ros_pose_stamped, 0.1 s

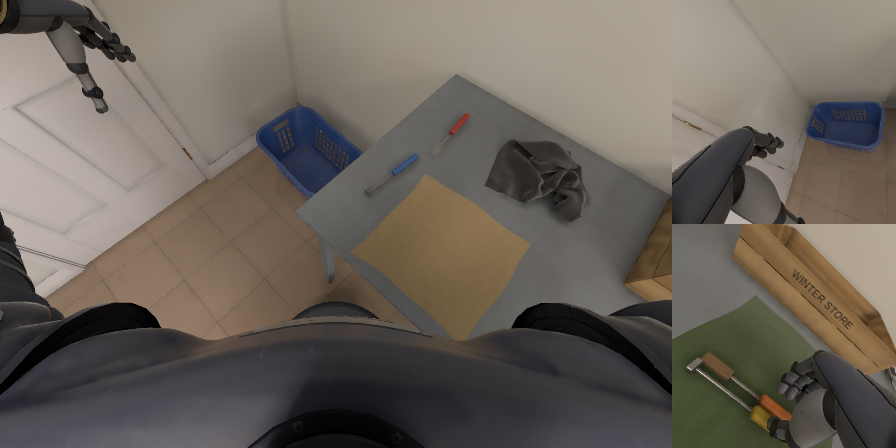R -140 -676 33, 0 0 -100, 78 -63 0, 28, tips 15 25 124, 21 68 125, 4 68 125, -13 69 122, -28 70 109. L 495 357 308, 0 0 -100, -100 0 0, 96, tips 15 12 123, 21 -106 124, 4 -106 125, -13 -107 122, -28 -104 102. Base. Head 0 66. Camera 110 0 597, 41 0 -91, 0 -100 0
right_pose: {position: {x: -0.1401, y: -0.6760, z: 0.0334}, orientation: {x: -0.902, y: -0.432, z: 0.000, w: 0.000}}
right_gripper: {position: 0.0276}
right_thumb: {thumb_x: 0.0153, thumb_y: 0.0254, thumb_z: 0.1241}
right_index: {index_x: 0.0208, index_y: 0.0680, index_z: 0.1252}
right_middle: {middle_x: 0.0039, middle_y: 0.0680, middle_z: 0.1252}
right_ring: {ring_x: -0.0126, ring_y: 0.0687, ring_z: 0.1216}
right_little: {little_x: -0.0278, little_y: 0.0705, little_z: 0.1093}
left_pose: {position: {x: 0.4948, y: 0.3574, z: 0.3078}, orientation: {x: 0.707, y: -0.707, z: 0.000, w: 0.000}}
left_gripper: {position: 0.0960}
left_thumb: {thumb_x: 0.0150, thumb_y: 0.0120, thumb_z: 0.1231}
left_index: {index_x: 0.0211, index_y: -0.1057, index_z: 0.1242}
left_middle: {middle_x: 0.0040, middle_y: -0.1062, middle_z: 0.1253}
left_ring: {ring_x: -0.0126, ring_y: -0.1069, ring_z: 0.1215}
left_little: {little_x: -0.0282, little_y: -0.1044, little_z: 0.1022}
base: {forward: 0.0000, left: 0.0000, turn_left: 0.000}
head: {pan: 0.001, tilt: 1.150}

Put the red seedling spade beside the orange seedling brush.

right_pose: {position: {x: -0.1366, y: -0.6748, z: 0.0595}, orientation: {x: -0.899, y: -0.439, z: 0.000, w: 0.000}}
right_gripper: {position: 0.0304}
right_thumb: {thumb_x: 0.0154, thumb_y: 0.0252, thumb_z: 0.1241}
right_index: {index_x: 0.0209, index_y: 0.0694, index_z: 0.1252}
right_middle: {middle_x: 0.0039, middle_y: 0.0695, middle_z: 0.1252}
right_ring: {ring_x: -0.0126, ring_y: 0.0697, ring_z: 0.1216}
right_little: {little_x: -0.0279, little_y: 0.0719, little_z: 0.1093}
left_pose: {position: {x: 0.4950, y: 0.3577, z: 0.3075}, orientation: {x: 0.707, y: -0.707, z: 0.000, w: 0.000}}
